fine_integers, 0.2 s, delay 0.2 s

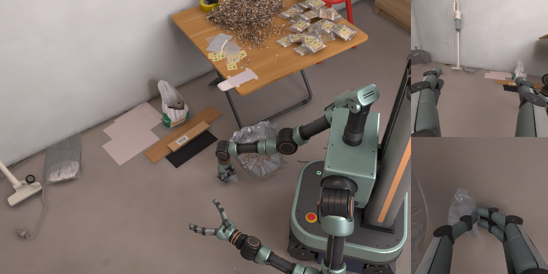R 603 -155 18, 0 -1 -100, 52 85 -1, 0, tips 0 -10 145, 12 4 143, -12 3 143. L 567 252 323, 92 -39 6, -39 -92 0, 126, tips 0 75 145, 12 -74 147, -12 -74 147. Camera 146 1086 1853, 27 -61 -75, -95 -29 -10
60303,-15463,1801,-8502,-30213,117,0,0,-980,14531,1151,372,14326,-1152,335,14336,56650,25215,32252,19354,-3934,20578,12610,0,7514,14544,1152,-7410,14652,-1151,-7410,14652

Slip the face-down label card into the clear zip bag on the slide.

60327,-15445,3613,-8498,-30217,105,0,0,-700,14443,1151,100,14181,-1151,100,14208,56646,25217,32259,19350,-3931,20579,12610,0,7516,14543,1151,-7410,14652,-1152,-7410,14652
